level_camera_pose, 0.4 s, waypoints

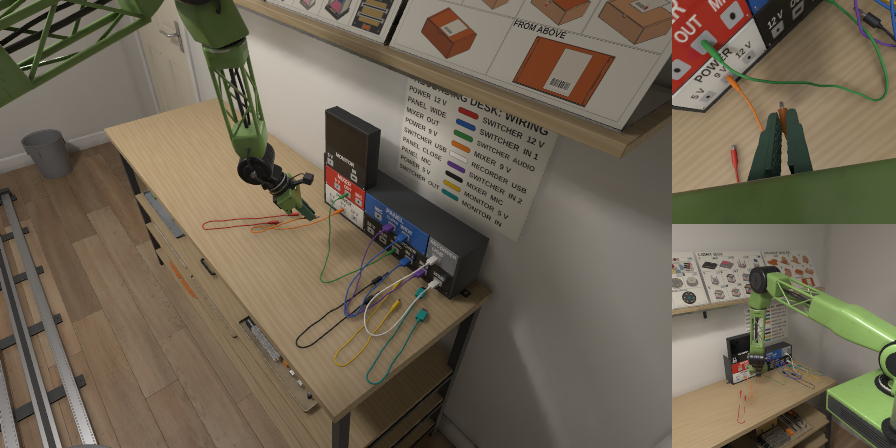R -59 769 939, 57 81 8, 15 -1 -99, 9. Base. Camera 1676, 1 65 76, 100 -1 0
R485692485557581508515499401009 B500500500

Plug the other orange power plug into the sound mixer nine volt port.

R490691499552582524543499410000
